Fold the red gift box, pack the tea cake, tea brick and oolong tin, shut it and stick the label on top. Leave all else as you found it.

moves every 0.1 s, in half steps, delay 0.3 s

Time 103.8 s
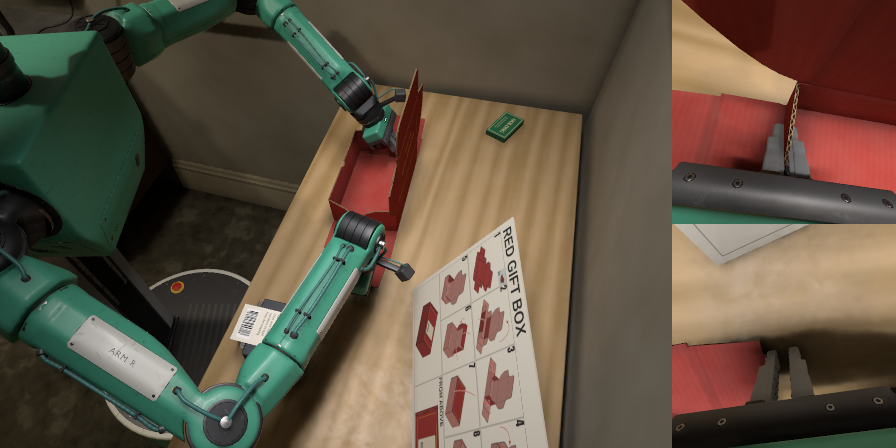C553 R498724371500600500471500404012e448670293 L527723468555582483471500404002e436640538

R505466523502500496500
R506466529506500494500
R507474533515500486500
R507484533523502476500
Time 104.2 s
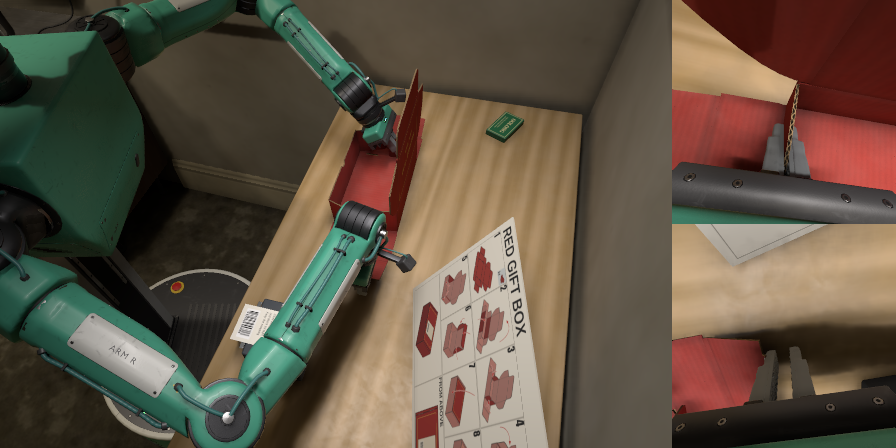C553 R499718373500600500471500404014e450668294 L527723468555582484471500404002e436640538

R506500532529504467500
R503512531532504465500
R503516527532506465500
R503520527534508464500e448542467
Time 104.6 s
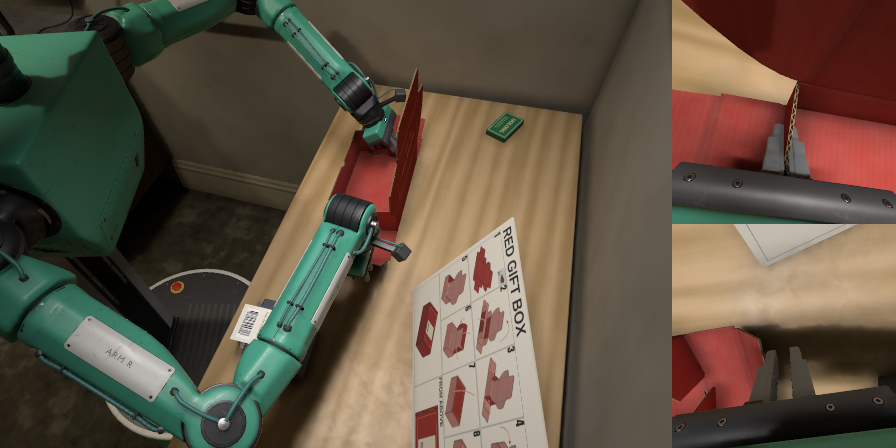C553 R500714379516598515471519406015e447670290 L527723468555582484471500404002e436640538

R502528529534510467500
R499538532530508472500
R497538528516504485500
hold
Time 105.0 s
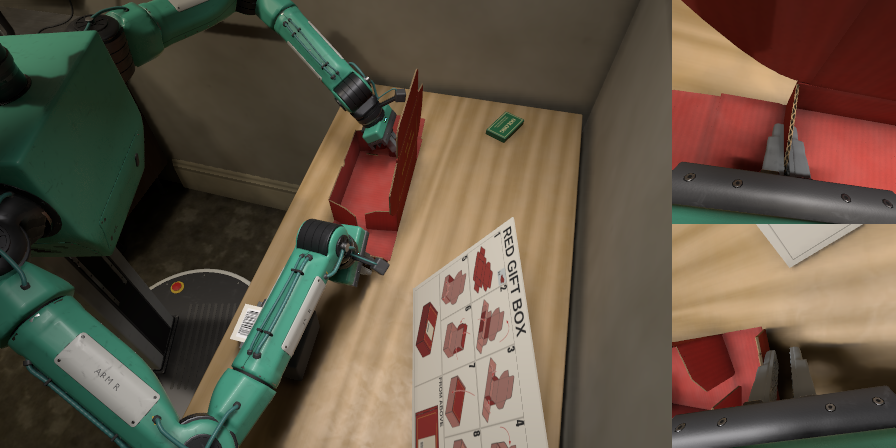C553 R502716384542584536474548416014e436678283 L527723468555582484471500404002e436640537

hold
R498532520497498502500
hold
hold
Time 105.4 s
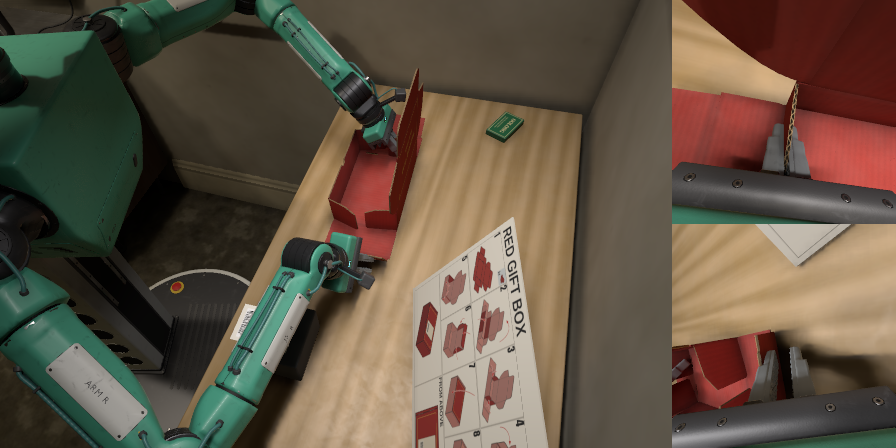C553 R502716385549577541476558422015e431682281 L527723469555582485473500404002e437640537

R497522514
R497514507
R498504504
R497496502
R496498512502498496500
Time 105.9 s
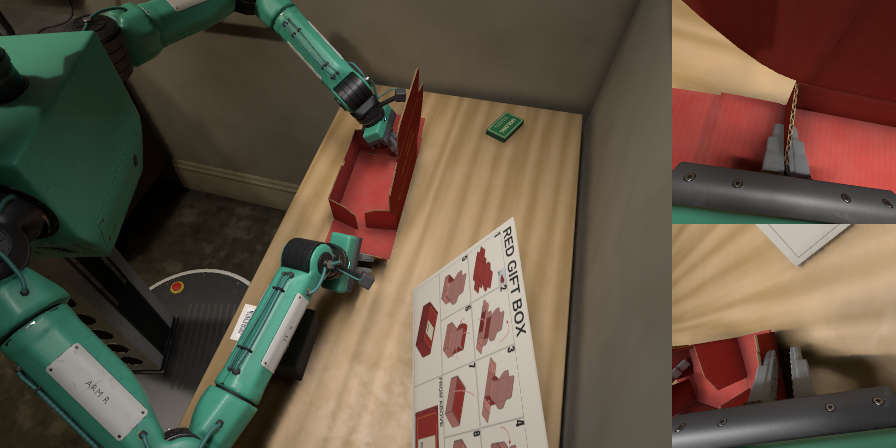C553 R502716384549577541476558422015e431682280 L527723469555582485473501404003e436640537

R495504522507500493500
R495516527506502494500
R496530524499502498500
R500522514
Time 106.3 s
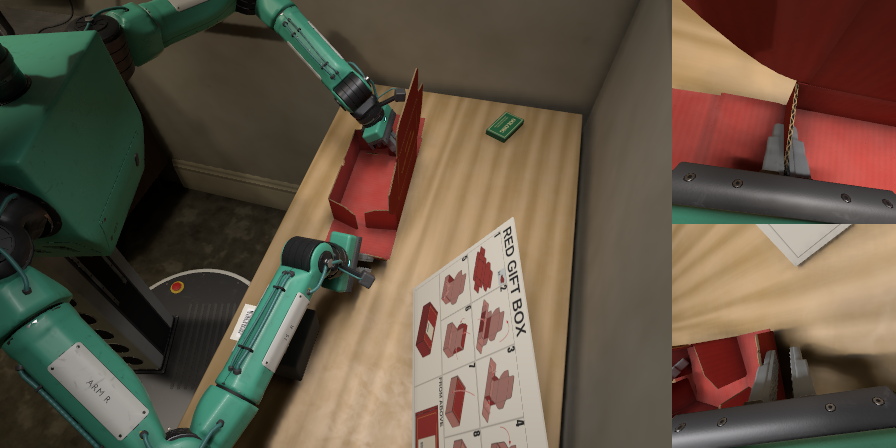C553 R501715385551575542477559423015e430683280 L527723469555582484472500404002e436640538

hold
hold
hold
hold
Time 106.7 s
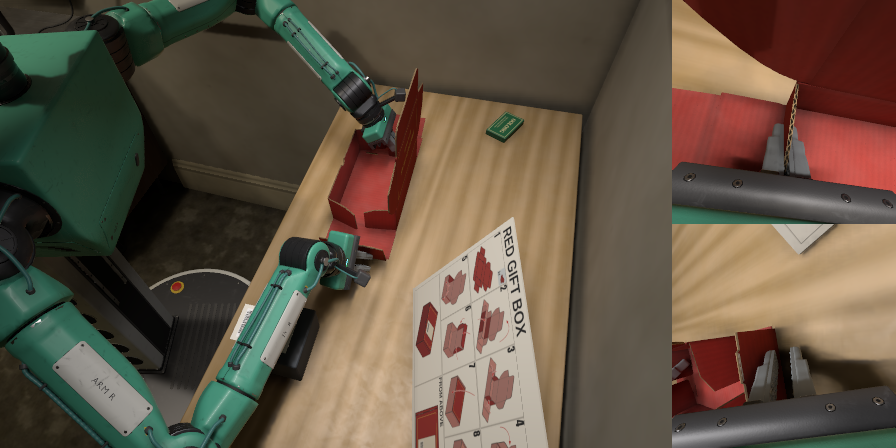C553 R501719388552575541476559423015e430686283 L527723469555582484472500404002e436640538

R499480513494504494500
R499458524488510489500e530498533
R501446539487510487500e542494547
R507444548490508488514e544494555
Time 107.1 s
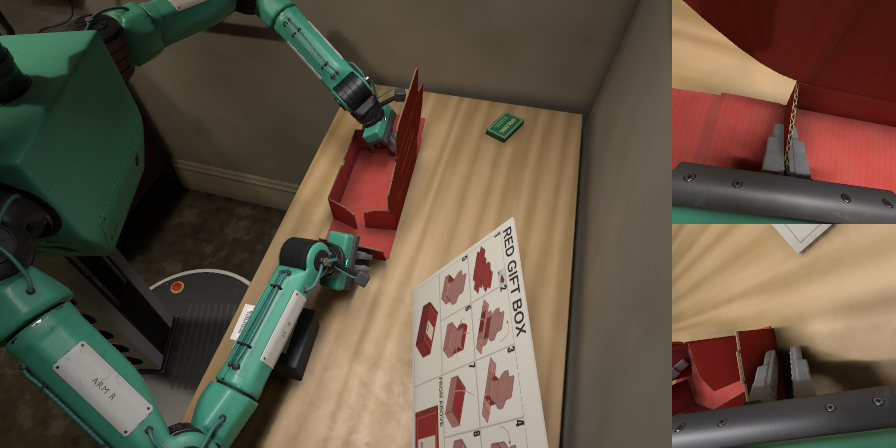C553 R501719388552575541476559423015e431686284 L527723469555582484472500404002e436640538

R510452553493506493500e544494558 L499514498
R511462555496502498539
R511478552
R511492547500500500531
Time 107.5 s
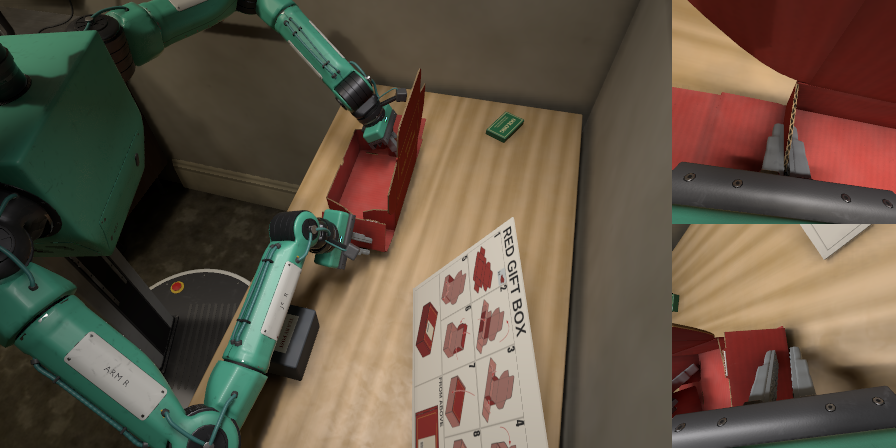C553 R502708397562573530475554419028e439684294 L527723468553583484472500404003e437639537

R511504547502500499500
R513510546503500498500
R509508532
hold
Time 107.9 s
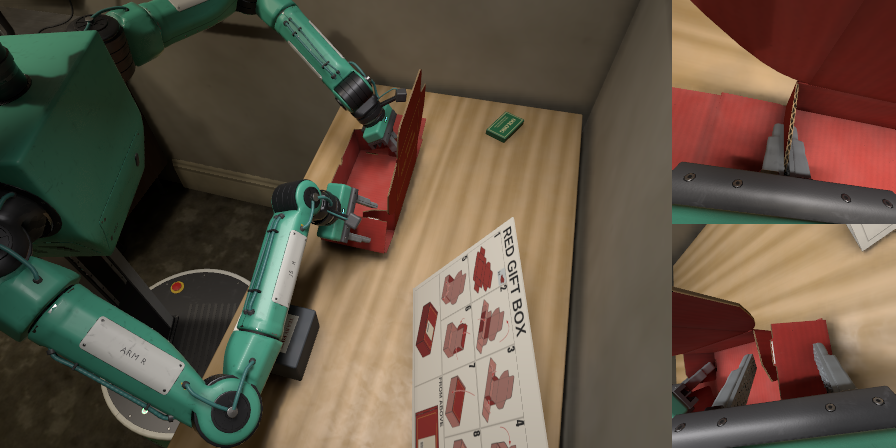C553 R504705406562573529475553419081e444685305 L527723468554582484471500404002e436639537

R499500503503500501500
hold
hold
hold
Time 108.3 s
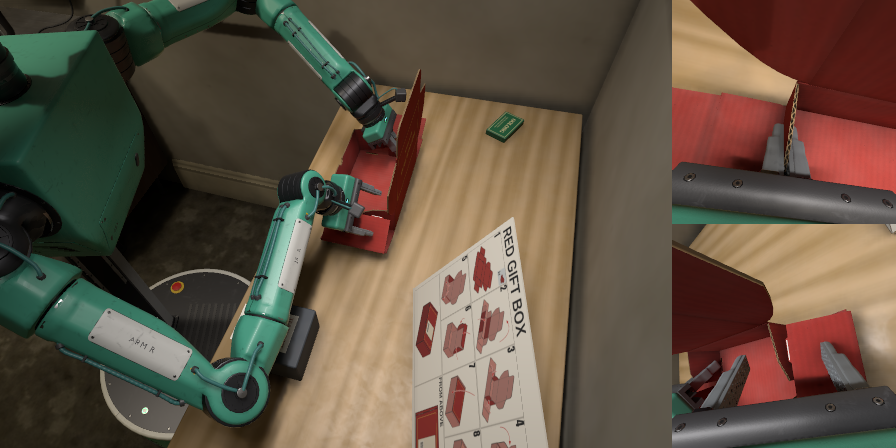C553 R506707412562573529475554419080e445686309 L527723468554582484471500404002e436639537

R493508485516496499474e477510463
R487516468531494497460e451522429
R484520456537494498460
R483516459537494498500
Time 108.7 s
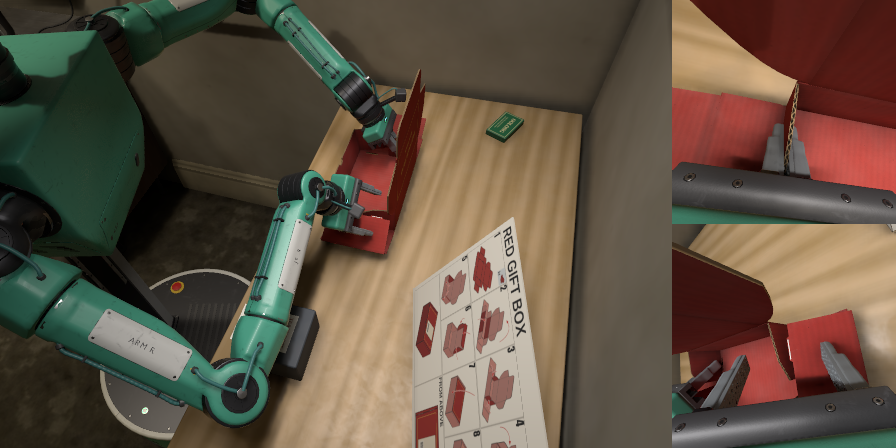C553 R506706412562572531476555420080e443687306 L527723468554582484471500404002e436639537

R485512462529494498500
R486512464523494499503
R488516465517492501500
R490522469514492500508
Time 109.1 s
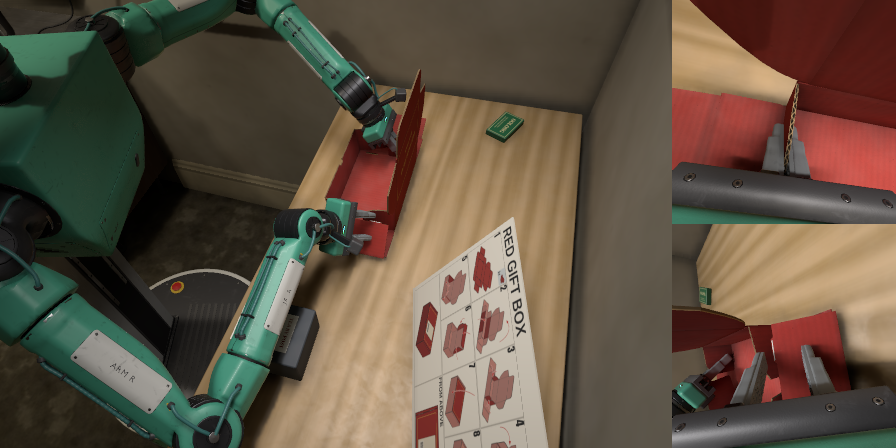C553 R502710403561561551479574436039e430691290 L527723468554582484471500404002e436640538

R494530480508494502500
R500526496506496501500e495498492
R501514502e502496499
hold
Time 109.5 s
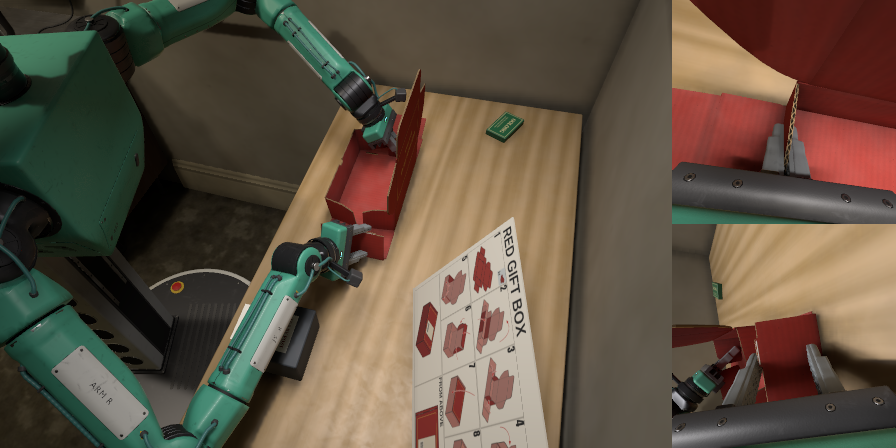C553 R500714396557554561482581445050e423691281 L527723468554582484471500404002e436640538

hold
hold
hold
hold
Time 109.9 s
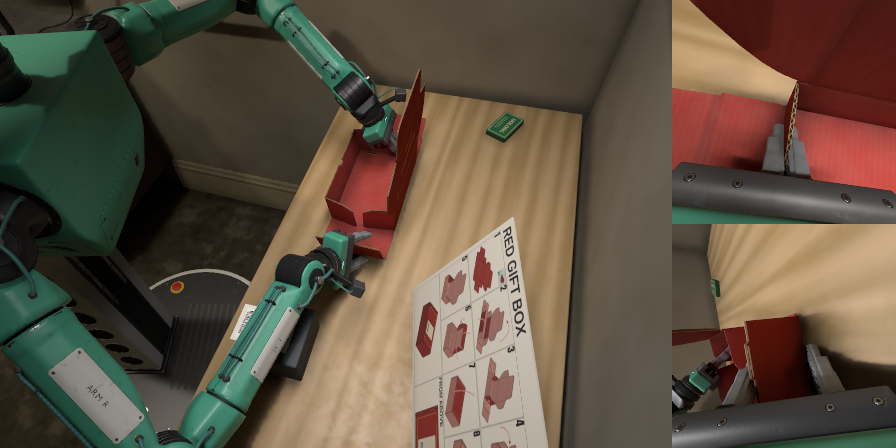C553 R500717396556554563483582446050e423691281 L527723468554582484471500404002e436639537

R500500500
R499500503
hold
R500500500
hold
R499498498496500500490
R497498495480502506500
R496496490461504510488
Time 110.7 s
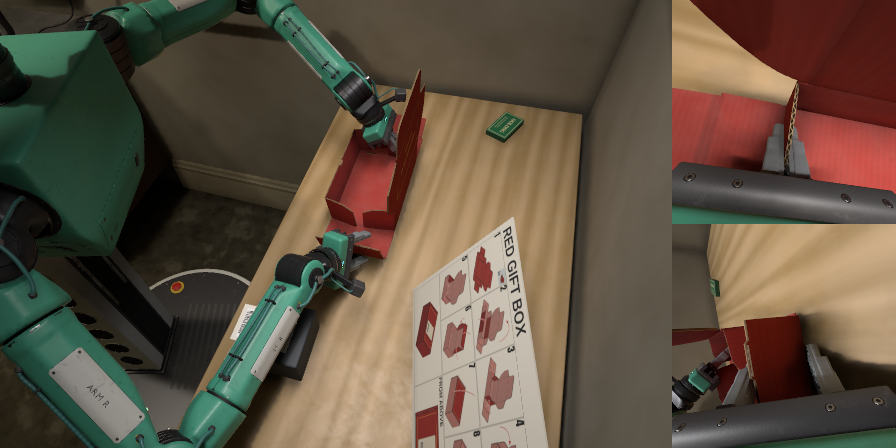C553 R500717396556554563483582446050e423691281 L527723468554582484471500404002e436639537

R495494489451504512500
R494492487448504511490e566460537
R493492485448504511500e566458541
R495490484453504511480e561462544
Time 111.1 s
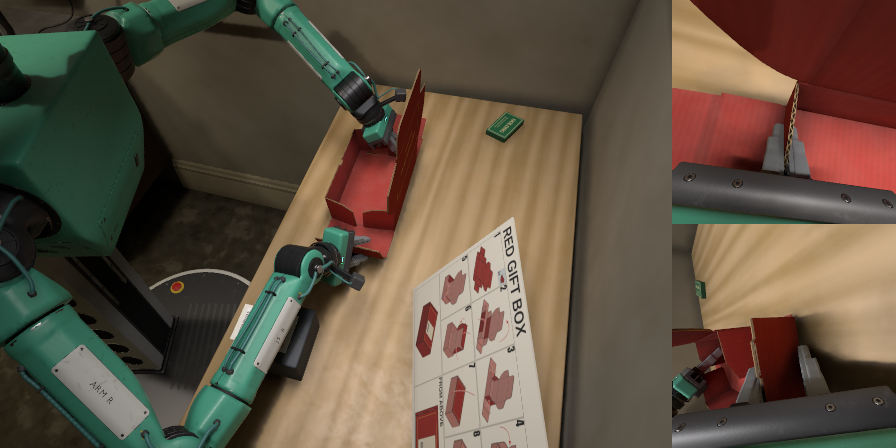C553 R500716395555567550478569431030e431687285 L527723468554582484471500404002e436639537

R496494490469502508500
hold
R498500497
R499494498
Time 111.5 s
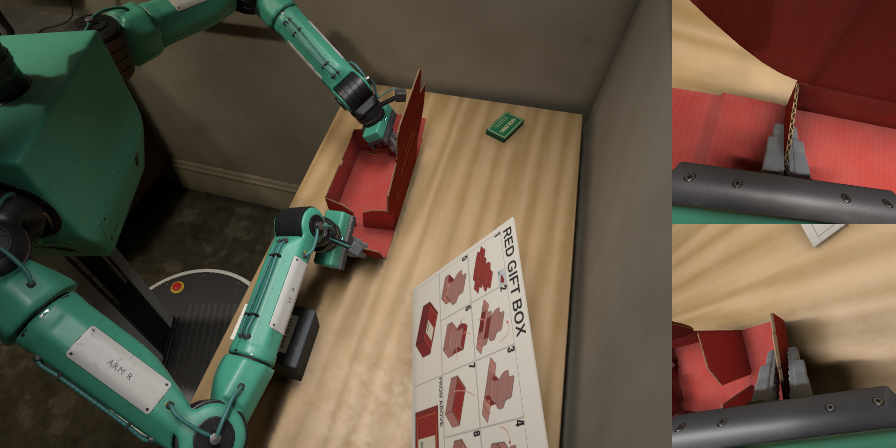C553 R499715392550584521472538412002e442679293 L527723468554582484471500404002e436640537

R502476503491502501500
R505456511485502502500
R508448521481502503500
R510448527478502499500
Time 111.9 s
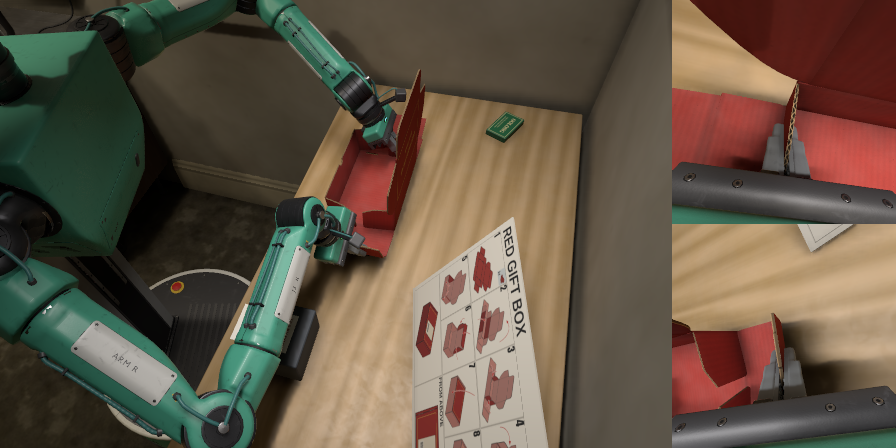C553 R499714393549585520472537412002e444678295 L527723468554582484471500404002e436640538

R512452535477502498500 L498516501502500496500
R515458538476502496500e544460574 L498516501
R515462543476502496500e542458578
R517468546476502496500e536460579
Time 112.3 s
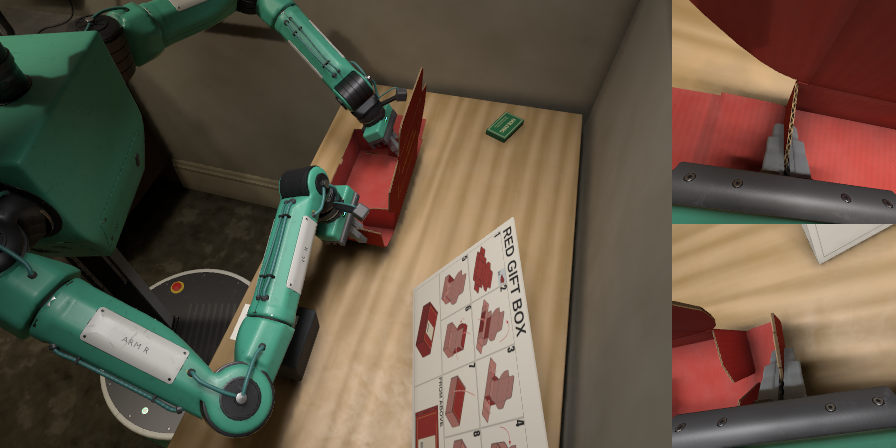C553 R500704397546589506470522407002e454671307 L527723468554582483471499404003e436640538

R517474546477500498500
R517478546480500498500
R515486543483500499500
R511490533485500498500
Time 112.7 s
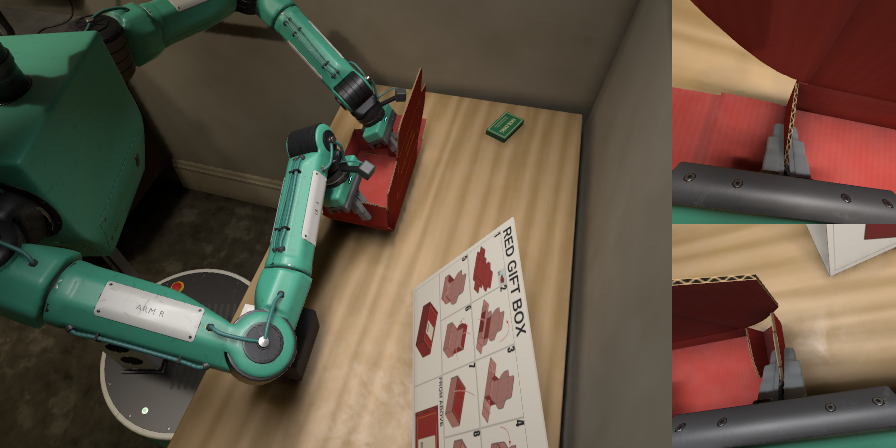C553 R503698406543590490469504405002e461663324 L527723468554582483471499404002e436639538

R498498494498500494500
R485506457514500489500
R478520436519500488500
R480526439514500491520e478526420
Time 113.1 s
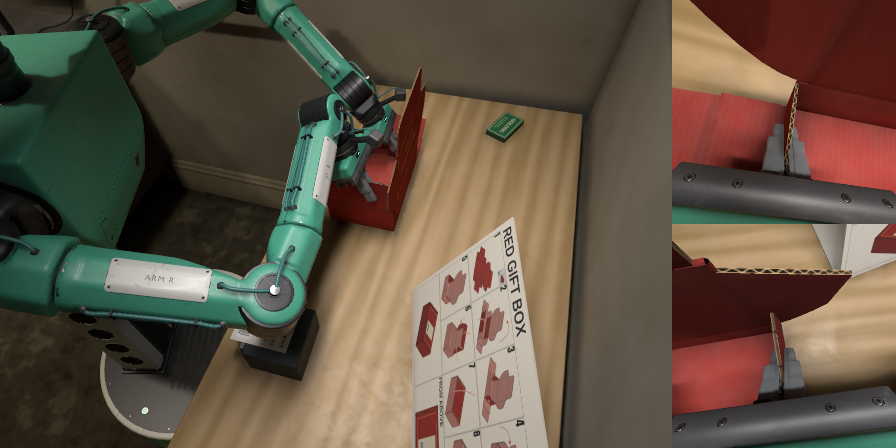C553 R505696413541589480469493405002e463660334 L527723468554582482471498404002e436639538

R489518464506500494500
R495506489
hold
R499494498501500497504
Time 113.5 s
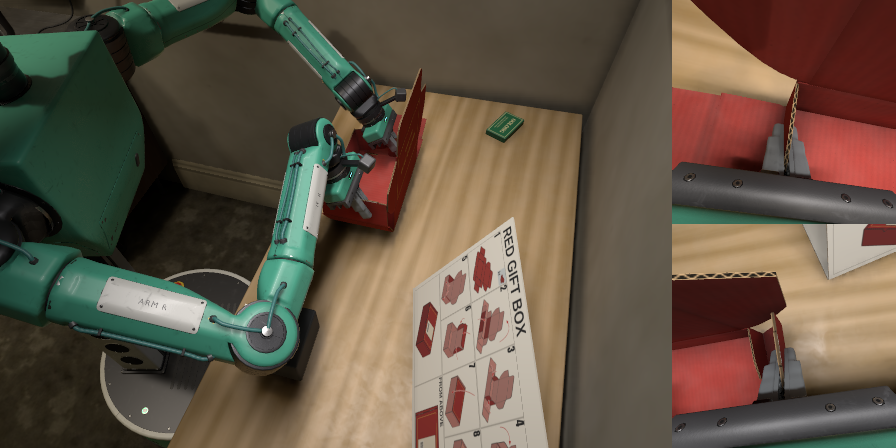C553 R502700402545589490469505405022e459665317 L527723468554582484471500404002e436640537

R498472489508500497500
R494446480516500495504
R492434477519500493500
R491436478519500493500
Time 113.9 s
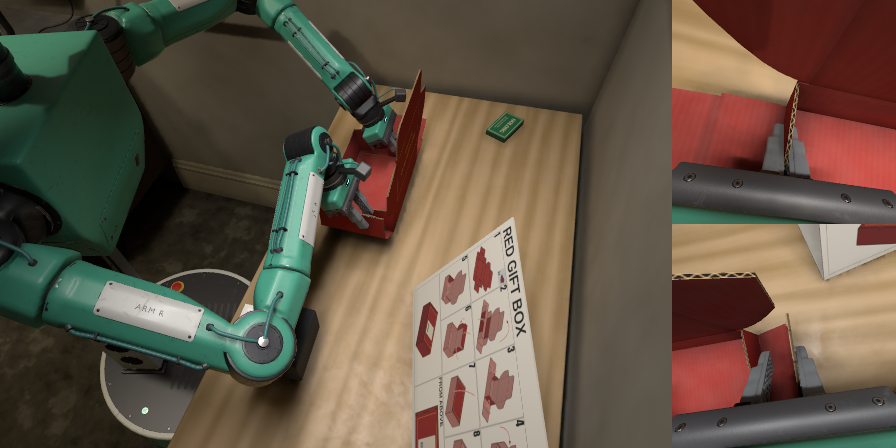C553 R501699402547588491469507405026e459665315 L527723468554582483471500404002e436640537

R496460486512500497500e496488474
hold
hold
hold
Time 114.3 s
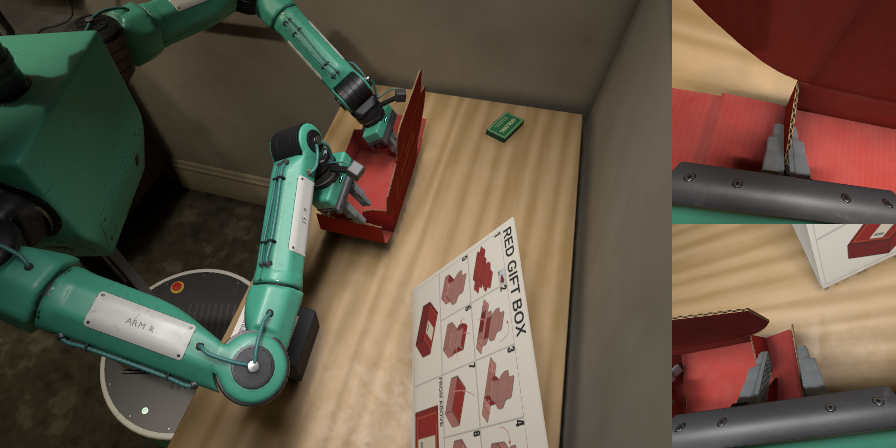C553 R500686397551586503470521407030e457663307 L527723468554582483471500404002e436640537

R499500498
hold
hold
R499500498
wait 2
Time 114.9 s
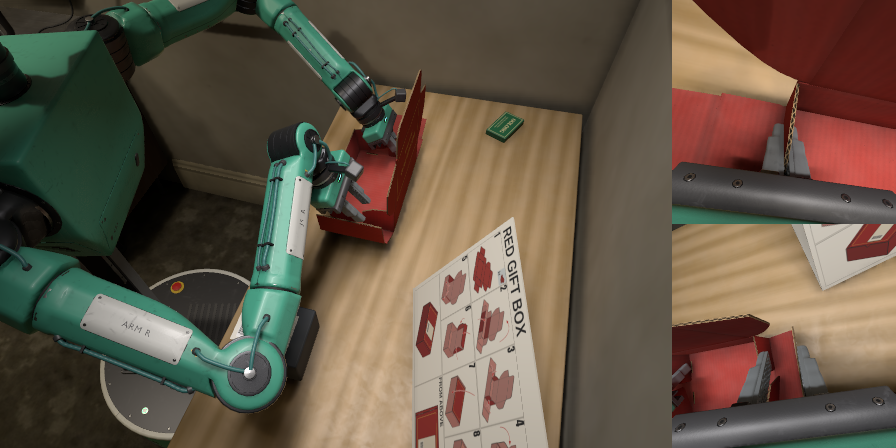C553 R500685397551586503470521407030e457663307 L527723468554582483471500404002e436639537

hold
R487522468526500493508
R476544439551498487516
R474558429561498485500
R480562446560496486505
R489572479554496487500e383558420
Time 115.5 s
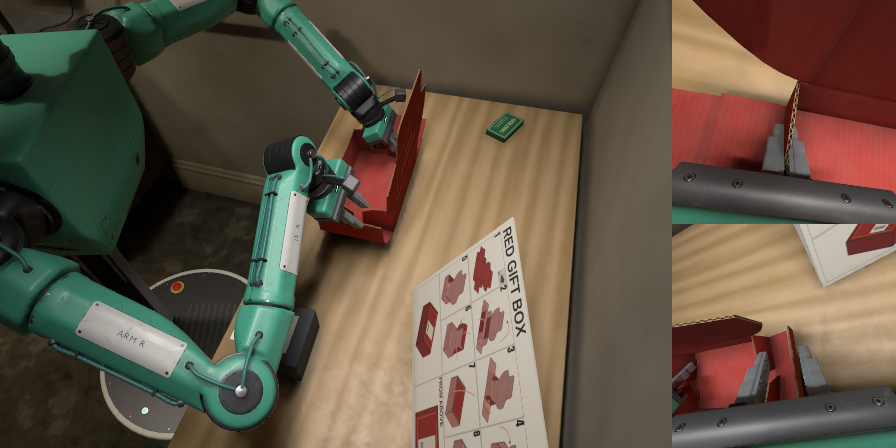C553 R497691388555580524473544415046e447671293 L527723468555582483471500404002e436640538

R499576510546494490500
R509566537532496494500
R517548553518498495500
R521530563510498496500
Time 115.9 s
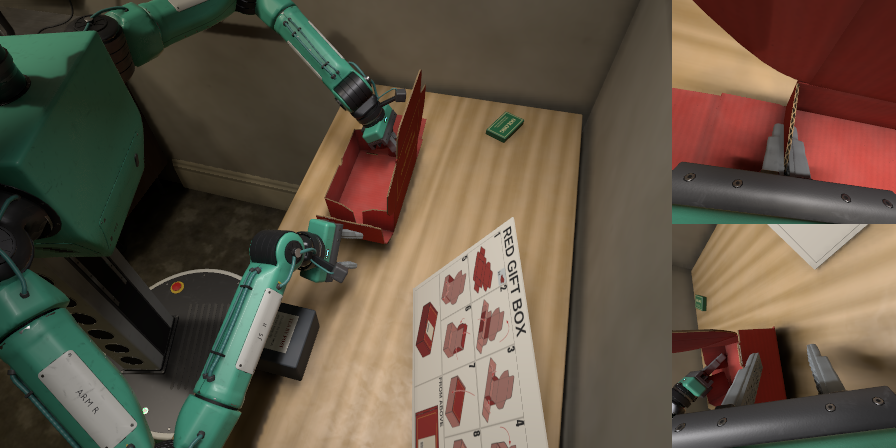C553 R496704385559563550479572434051e424684275 L527723468554582483471500404002e436640537

R521518563506500498500
R519506557502500499500e530518552
R516498551497502499503e534508550
R514490545490504499500
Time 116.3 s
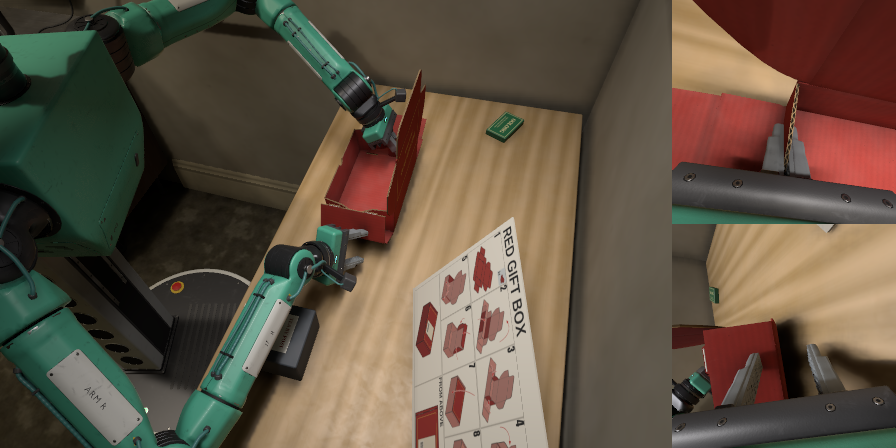C553 R500712397560556557481579442051e424693284 L527723468554582483471500404002e436640537

R511490540484506501504
R512488537478506502500
R511486536475506502500
R512486535472508501500
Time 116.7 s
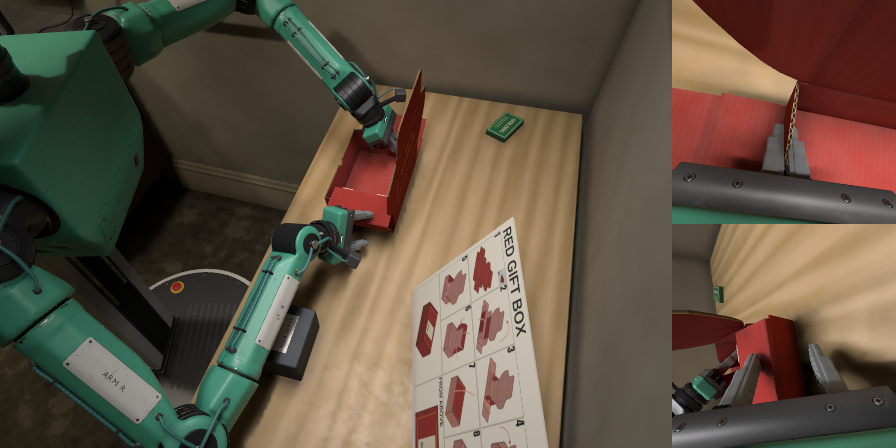C553 R503709406562558552480576438056e431694295 L527723468554582483471500404002e436639537

R511486533475506502500
R507490522484504501500
R502496506494502502503
R499500498498500501503
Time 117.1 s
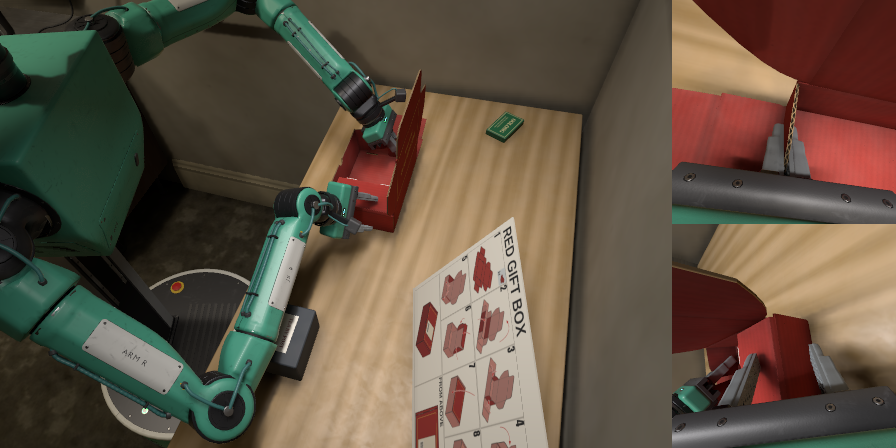C553 R506706415564567536476563426056e440691308 L527723468554582483471500404002e436639537

hold
hold
hold
R505500511484500505500e529478527
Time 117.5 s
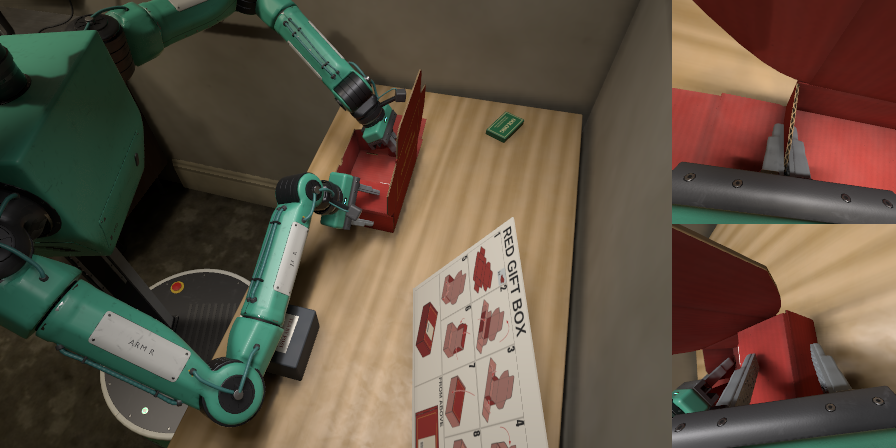C553 R506706415564568535476561425059e442691310 L527723468554582483471500404002e436639537

R509500522469500510494e550460556
R511504524463500512500
R506514513462500515500
R503518505462500515500
R501518502461500513495
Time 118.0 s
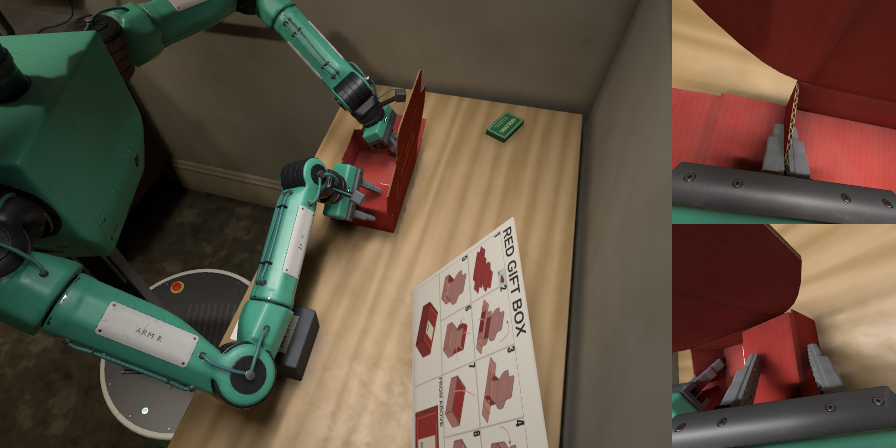C553 R507707419560577522473545415053e449685320 L527723468554582483471500404002e436640537

R499516498461500513500
R498518497464500514490e521470553
R496524490473500510490
R495534489483500506490
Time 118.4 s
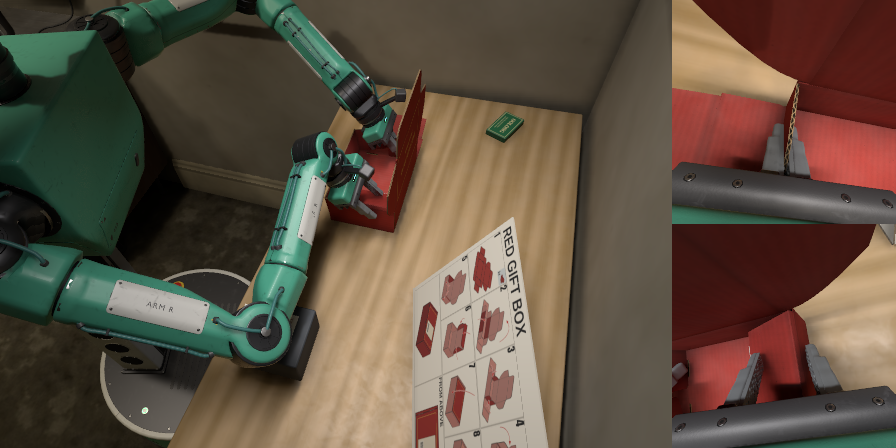C553 R507711419552585498470516406048e455678332 L527723468554582483471500404002e436640537

R493538481490500504471
R493538481498500501471
R497536488
hold
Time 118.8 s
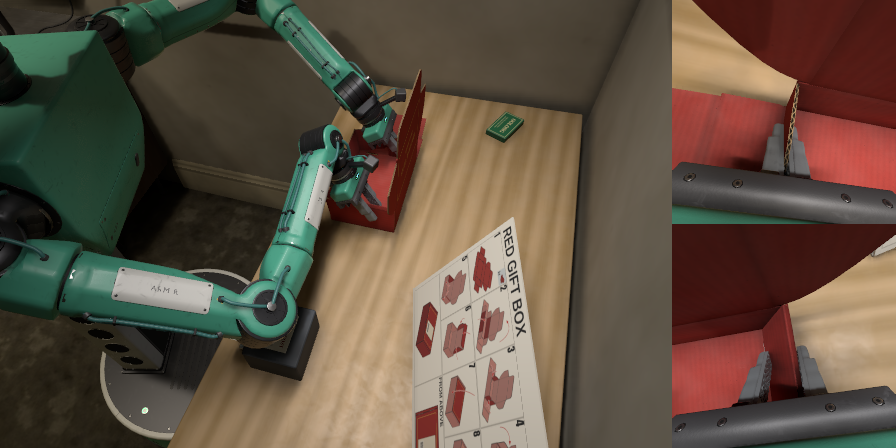C553 R506716416548586485470501405015e456676336 L527723468555582483471500404002e436640537

hold
hold
hold
hold
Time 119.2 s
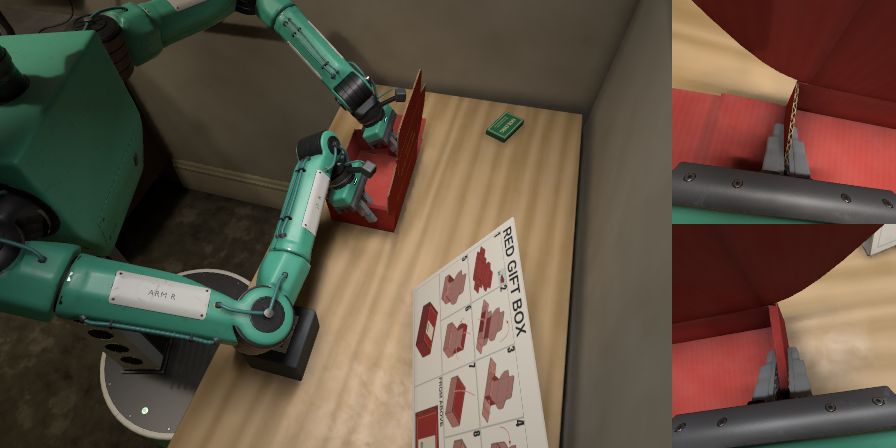C553 R506716416549586486470502405009e455677334 L527723468555582484471500404002e437640537

hold
R499530498498502504510
hold
R502514496
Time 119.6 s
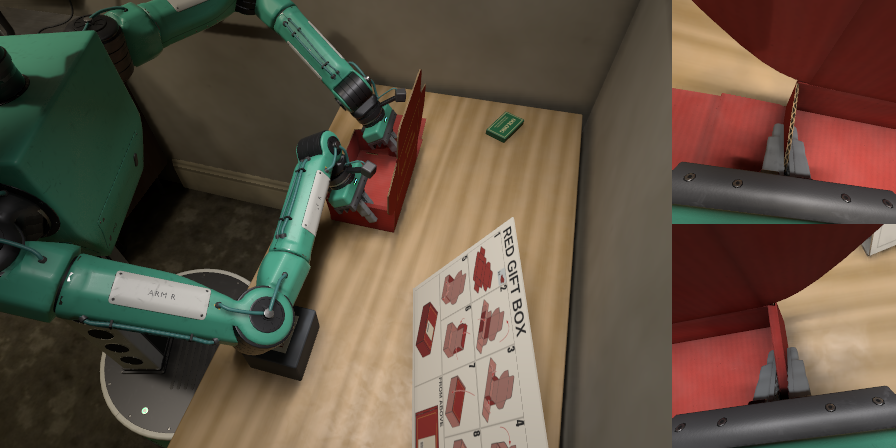C553 R506716415549586486470501405008e455677334 L527723468555582484471500404002e437640537

hold
R498498494498500501503
R497498492489500505500
R497496488480500506504
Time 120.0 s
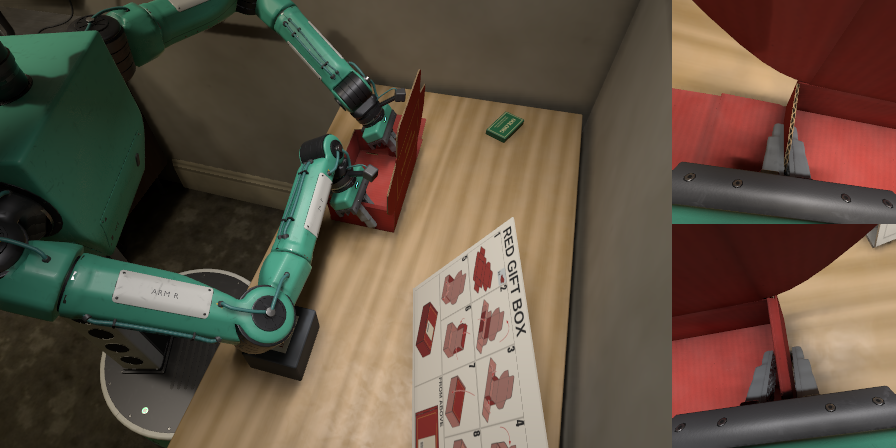C553 R506720416548587484469500405019e455679335 L527723468555582483471500404002e436640538

R495496489478500507500
R496496490483500506500
R497496492489500505500
hold
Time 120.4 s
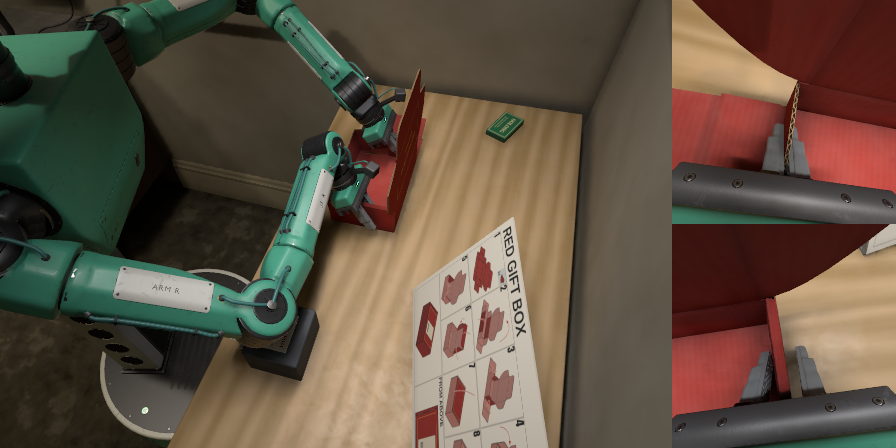C553 R506720414544586473470486406027e456676339 L527723468555582483471500404002e436640538

hold
R498498494500500500497
R498498494500500500497
R500500496500500500497
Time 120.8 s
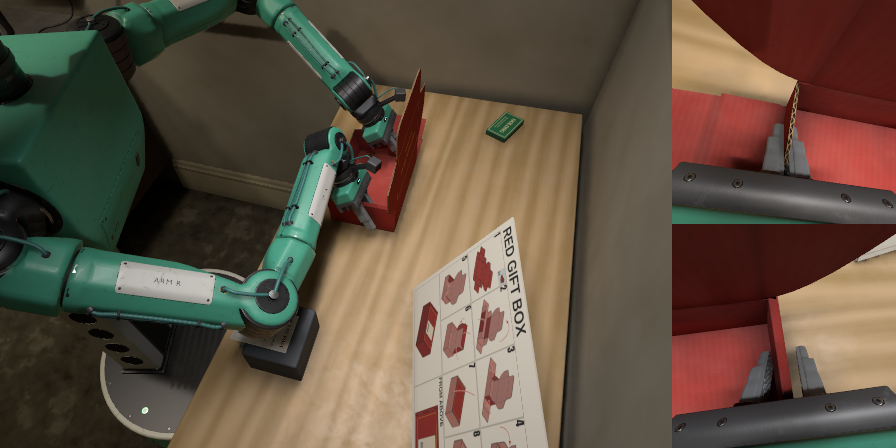C553 R506719414543585471470483406027e456676340 L527723468555582483471499404002e436640538

hold
R497498495499502498497
hold
R497498495498500501497
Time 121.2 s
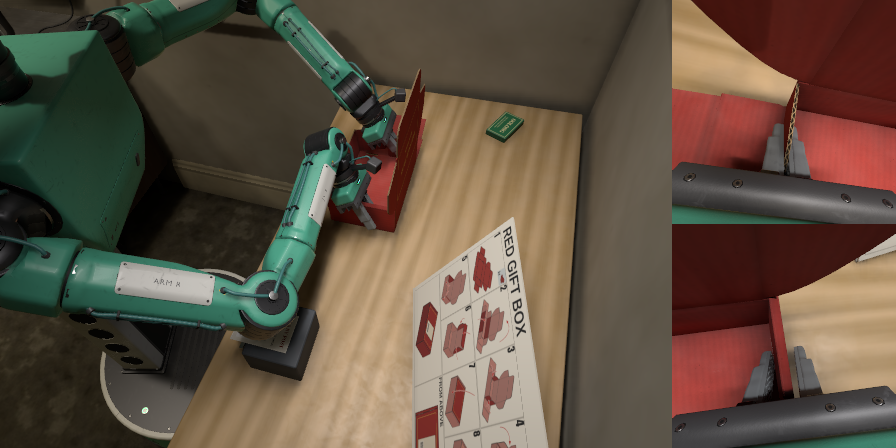C553 R506719414543585471470483406021e456676340 L527723468555582483471499404002e436640538

hold
R498500494498500501497
hold
R498498494500502500497
